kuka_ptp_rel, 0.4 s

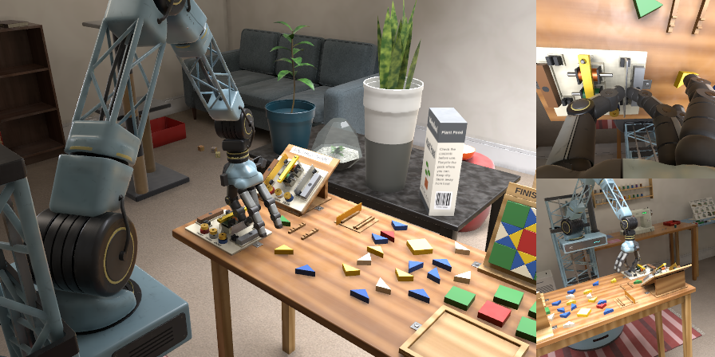R joints -31 35 -8 112 0 35 114, 617 231 64, 1 -8 -100, 0 -100 8, 0, tips 0 -12 175, 30 101 173, 0 10 178, -30 100 174. Torso joints 434. Base. Camera -212 -713 754, 64 65 -41, 71 -71 -2

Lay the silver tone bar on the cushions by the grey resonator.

PTP_REL {A1 0.87, A2 0.65, A3 0.93, A4 -0.64, A5 -0.93, A6 0.59, A7 0.67}
SET_thumb({thumb_x 0.0, thumb_y 8.0, thumb_z -3.5})
SET_index({index_x 0.0, index_y -1.6, index_z 0.6})
SET_middle({middle_x 0.0, middle_y -11.9, middle_z -6.0})
SET_ring({ring_x 0.0, ring_y 1.4, ring_z -0.7})
SET_torso({t1 1.1})
